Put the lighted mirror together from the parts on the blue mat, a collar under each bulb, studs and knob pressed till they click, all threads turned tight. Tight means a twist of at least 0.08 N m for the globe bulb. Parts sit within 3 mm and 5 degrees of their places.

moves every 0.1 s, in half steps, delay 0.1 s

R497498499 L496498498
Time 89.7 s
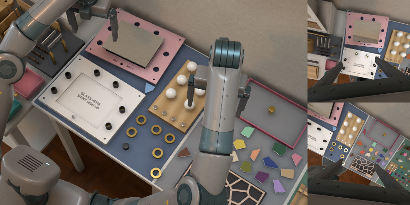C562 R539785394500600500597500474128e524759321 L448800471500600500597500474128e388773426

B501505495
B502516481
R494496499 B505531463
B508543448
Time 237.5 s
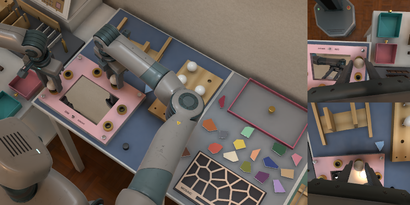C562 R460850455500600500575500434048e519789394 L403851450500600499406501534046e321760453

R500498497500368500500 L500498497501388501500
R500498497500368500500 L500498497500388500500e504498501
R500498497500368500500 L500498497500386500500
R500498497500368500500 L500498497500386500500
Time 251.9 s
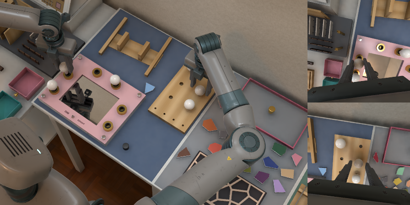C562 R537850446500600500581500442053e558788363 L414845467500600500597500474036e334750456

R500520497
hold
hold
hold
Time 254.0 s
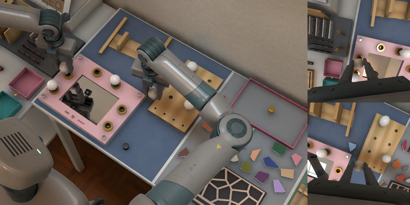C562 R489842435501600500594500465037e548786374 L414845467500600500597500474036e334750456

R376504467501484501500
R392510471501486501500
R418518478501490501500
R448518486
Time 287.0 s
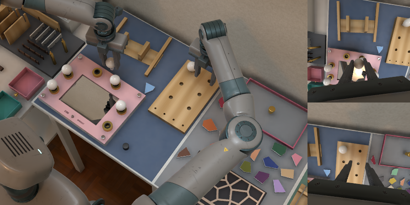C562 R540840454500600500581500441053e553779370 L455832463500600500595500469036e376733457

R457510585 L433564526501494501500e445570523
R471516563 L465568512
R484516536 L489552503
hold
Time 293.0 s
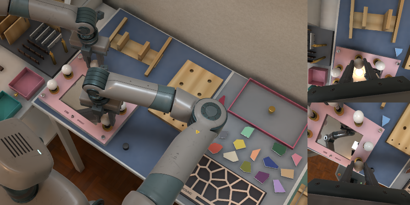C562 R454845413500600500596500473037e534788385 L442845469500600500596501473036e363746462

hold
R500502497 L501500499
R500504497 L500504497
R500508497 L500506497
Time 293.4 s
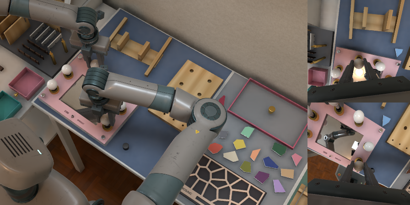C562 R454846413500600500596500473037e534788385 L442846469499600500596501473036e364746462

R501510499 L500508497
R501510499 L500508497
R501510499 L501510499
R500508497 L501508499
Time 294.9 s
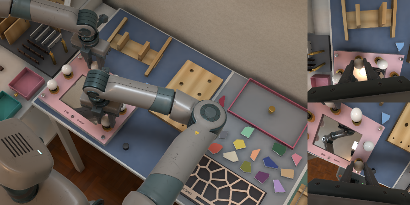C562 R454848413500600501593500463037e534791385 L442849469499600500581500441036e363750463

R500502497500540500500 L501500499500634500500
R500502497500540500500 L501500499500634500500e496520504
R500502497500540500500 L501500499500634500500
R500504497500540500500 L501500499500634500500e497514503
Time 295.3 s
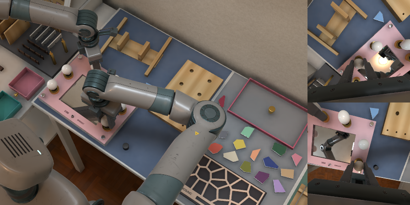C562 R454848413500600501583500444037e533791385 L442849469500600500521500402036e362752463

R500504497500540500500 L501500499500634500500
R500504497500540500500 L501500499500634500500e497514503
R500504497500540500500 L501500499500634500500
R500504497500540500500 L501502499500634500500e497514503
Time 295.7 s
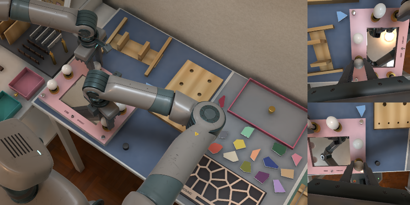C562 R454848413500600501567500425037e533792385 L442849469500600500442500419036e361755464

R500504497500540500500 L501502499500634500500
R500504497499540501500 L501502499500634500500e499510501
R500504497499540501500 L501502499500636500500
R500504497500540500500 L501502499500636500500
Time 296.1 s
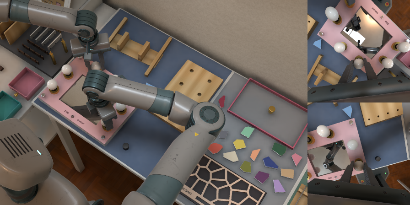C562 R454848413500600500543500410037e533794385 L442849469500600500400500499036e360757464

R500504497500540500500 L501502499500634500500e500514503
R500504497500540500500 L501502499500634500500
R500504497500540500500 L501502499500634500500e506510503
R500504497500536500500 L501502499500626500500
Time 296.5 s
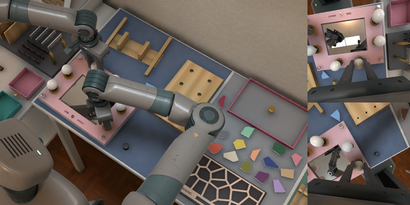C562 R454848413500600500523500403037e533794385 L442849469500600500425500567036e360759464

R500504497500526500500 L501500499500588500500
R500504497500506500510 L501500499500538500510
R500502497500456500500 L501498499500474500500e503498500
R500498497500408500500 L501496499500424500500
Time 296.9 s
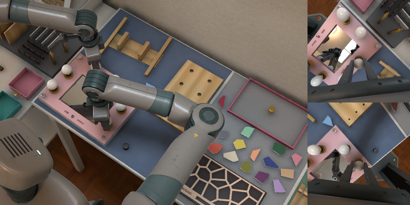C562 R454849413501600500509500400047e533795385 L442849469500600500473500596047e360760464

R500494497500378500500 L500494497500396500500e504488498
R500494497500368500500 L500496494500388500500
R500496497500364500500 L500498497500386500500
R501498499500364500500 L501498499500386500500e506494500
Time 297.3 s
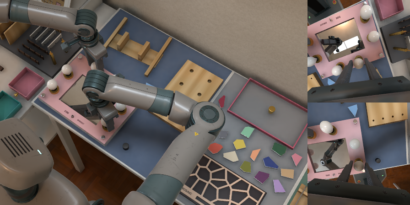C562 R454849413500600500566500425047e533793385 L442849469500600499428501570046e360758464

R501500499500364500500 L501498499500386500500
R501498499500364500500 L501496499500386500500
R500498497500364500500 L500498497500386500500e508492500
R500498497500364500500 L500498497501386501500
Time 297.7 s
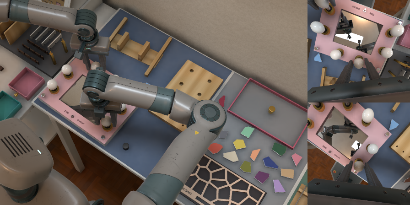C562 R454849413500600501599500510047e534789385 L442849469501600500400501497046e360757464

R500498497500364500500 L500498497501386501500
R500498497500364500500 L501498496500386500500e510488498
R501498499500364500500 L500498497500386500500
R503498497500364500500 L500496497500386500500
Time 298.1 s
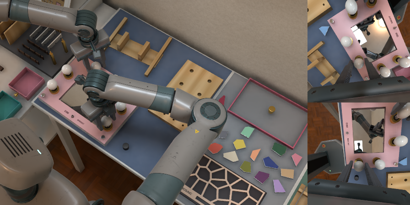C562 R454849413500600500558500582047e534787385 L442849469501600500427501432046e361754463

R503498497500364500500 L500498497500386500500
R500500497500364500500 L501498499500386500500e511490499
R500500497500364500500 L501498499500386500500
R500498497501364501500 L501496499500386500500
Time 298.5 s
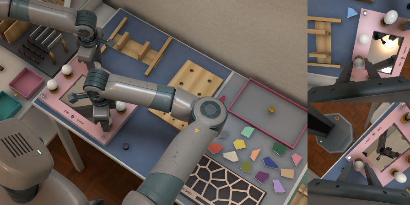C562 R454849413500600499487501599047e534786385 L442849469500600500480501402046e361753463

R500498497501364501500 L500498497500386500500e510490498
R500498497500364500500 L500498497500386500500
R500498497500364500500 L500498497500384500500
R501498499500372500500e503486500 L500498497500392500500e510488498
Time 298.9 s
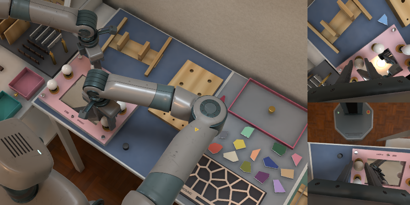C562 R454849413500600499412501547047e534784386 L442849469500600501557501418046e363751463

R501498499500412500500 L500498497500426500500
R501498499501464501486 L501496496500470500486
R500498497501534501500 L500498497500528500500
R500498497500590500500 L500498497500576500500
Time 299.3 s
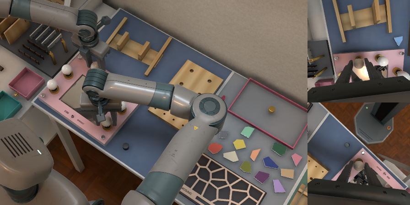C562 R454849413500600499400500501039e534782386 L442849469500600500585500447037e363749462

R500500497500624500500 L500498497500604500500e499516504
R500500497500634500500 L500498497500612500500
R500500497500636500500 L500498497500614500500
R500500497500636500500 L501498499500614500500e500514503
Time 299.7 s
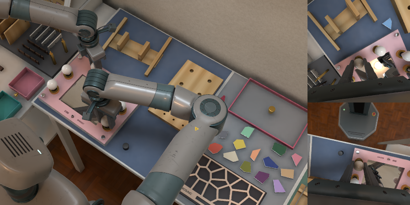C562 R454849413500600500421500561037e534784386 L442849469500600500545501411036e362751463

R500500497500636500500 L501498499500614500500
R500500497500636500500 L501498499500614500500
R500500497500636500500 L501498499500614500500e500514503
R500500497500636500500 L501500499500614500500
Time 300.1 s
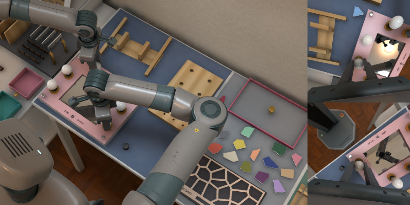C562 R454849413500600500494500600037e534786385 L442849469500600500475500403036e361754463

R500500497500636500500 L501500499500614500500e500512503
R500500497500636500500 L501500499500614500500
R500500497500636500500 L501500499500614500500e499508501
R500500497500636500500 L501500499500614500500
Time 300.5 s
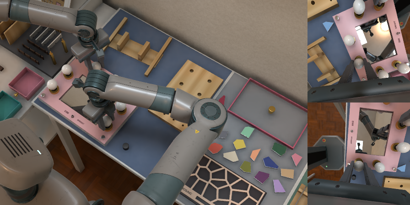C562 R454849413500600500578500563037e534789385 L442849469500600500413500450036e361756464

R500500497500636500500 L501500499500614500500
R500500497500636500500e499510499 L501500499500614500500e499510501
R500500497500636500500 L501500499500614500500
R500500497500636500500 L501500499500614500500
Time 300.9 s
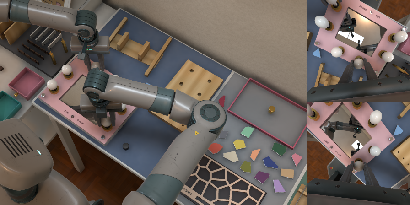C562 R454849413500600500599500483037e534791385 L442849469500600500402500519036e360757464

R501500499500636500500 L501500499501614499500e499510501
R501500499500636500500 L501500499501614499500
R501500499500636500500 L501500499501614499500
R501500499500628500500 L501500499500608500500
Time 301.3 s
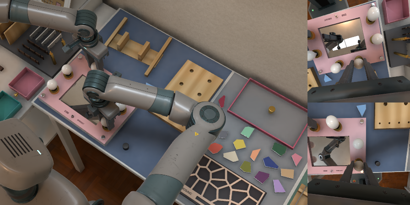C562 R454849413500600500561500421037e533793385 L442849469500600500431501573036e360759464

R500500497500588500500 L501500499500576500500
R500500497500544500500 Le504502501
hold
hold
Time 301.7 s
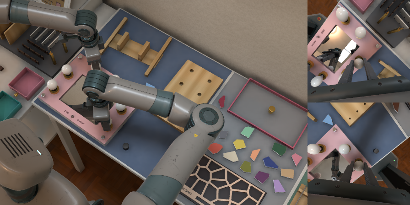C562 R454849413500600500507500400037e532796385 L442849469500600499475501597036e359760464

L501498499500500500500
hold
hold
R500498497500452500511 L501498499500460500511
R500498497500406500500 L501498499500420500500e506496500
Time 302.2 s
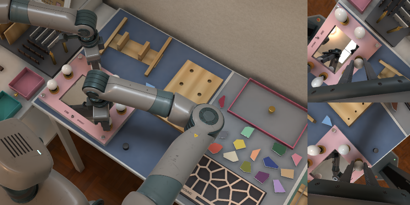C562 R454849413501600500507500400037e532796385 L442849469500600499476501597041e360760464

R501498499500374500500 L500500497500392500500
R501498499500366500500 L500498497500386500500
R500498497500364500500 L501498496500386500500e506494500
R500498497500364500500 L501496499500386500500
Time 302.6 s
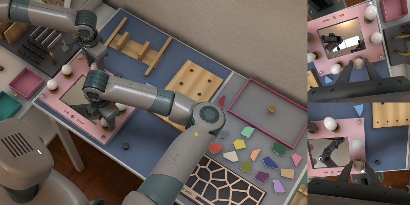C562 R454849413500600500574500432048e533793385 L442849469501600499422501563047e360759464

R500498497500364500500 L501498499500386500500
R501498499500364500500 L500498497500386500500e508492500
R501498499500364500500 L500498497500386500500
R503498497500364500500 L500496497501386501500
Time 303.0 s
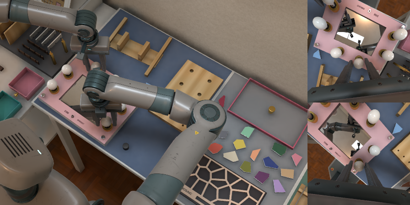C562 R454849413500600500598500521048e534790385 L442849469501600500401501488047e360757464

R501498496500364500500 L500498497500386500500e511492499
R500498497500364500500 L500498497500386500500
R500500497500364500500 L500498497500386500500
R500500497500364500500 L501498496500386500500e511492499
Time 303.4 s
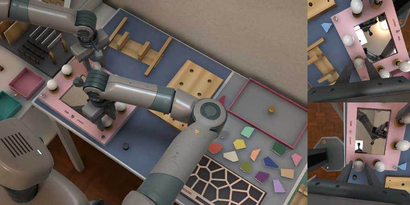C562 R454849413500600500558500582048e534788385 L442849469501600500427501432047e360756464

R500498497500364500500 L500498497500386500500
R501498499501364501500 L501498499500386500500e513486498
R501498499501364501500 L500498497500386500500
R500498497500364500500 L501496499500386500500
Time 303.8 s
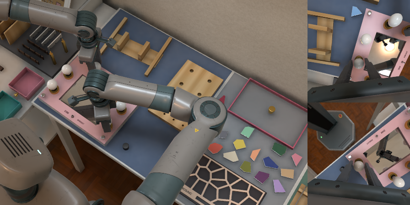C562 R454849413500600500467500594048e534786385 L442850469500600501498501400047e362753463

R500498497500364500500e499484501 L500496497499386501500e511492499
R500498497500364500500 L500498497500386500500
R503498497500364500500 L500498497500386500500e513488498
R500498497501372501500 L501498496500392500500
